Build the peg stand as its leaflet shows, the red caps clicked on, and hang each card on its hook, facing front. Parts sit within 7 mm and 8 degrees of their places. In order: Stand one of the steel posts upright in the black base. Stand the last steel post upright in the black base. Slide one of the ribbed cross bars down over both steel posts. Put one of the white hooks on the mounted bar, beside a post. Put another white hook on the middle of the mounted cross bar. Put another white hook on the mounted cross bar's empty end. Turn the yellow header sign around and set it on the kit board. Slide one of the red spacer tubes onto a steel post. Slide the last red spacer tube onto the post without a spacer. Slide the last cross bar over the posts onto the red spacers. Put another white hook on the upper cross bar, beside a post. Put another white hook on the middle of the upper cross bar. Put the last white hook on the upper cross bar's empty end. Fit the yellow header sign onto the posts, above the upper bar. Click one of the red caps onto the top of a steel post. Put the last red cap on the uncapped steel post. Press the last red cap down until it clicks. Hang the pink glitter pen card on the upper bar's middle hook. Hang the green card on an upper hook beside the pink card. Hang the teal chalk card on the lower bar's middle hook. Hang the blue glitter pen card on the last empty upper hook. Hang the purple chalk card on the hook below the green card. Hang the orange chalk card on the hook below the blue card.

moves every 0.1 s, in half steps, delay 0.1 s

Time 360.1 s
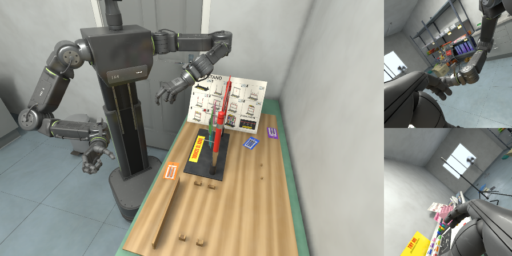C537 R434618357580493440440500420054t512506605i520573605m505572605r492534555l482532550e342622418 L478597421465593498575530559054t513494605i520428606m505428605r492466555l482467550e540557502

hold
L504480504500496500500
L514458505500492502500
L531430508500484504500
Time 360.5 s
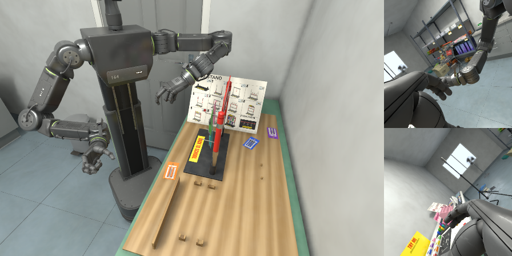C537 R434619357580493440440500420054t512506605i520573605m505572605r492534555l482532550e342622418 L479594421464593497574530560054t513494605i520428606m505428605r492466555l482467550e540556503

L549416508500478506500
L571408513498472506500e500472558
L589410515501468508500
L604418520501464508500
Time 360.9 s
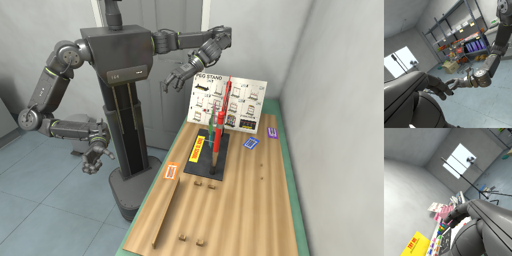C537 R434618357580493440440500420054t512506605i520573605m505572605r492534555l482532550e342622418 L489580422462592491563533570054t513494605i520428606m505428605r492466555l482467550e540552512

L614428521503462510500
L622442523505460510500
L626454524505458510500e494498553
L630466526507456510500e494502549
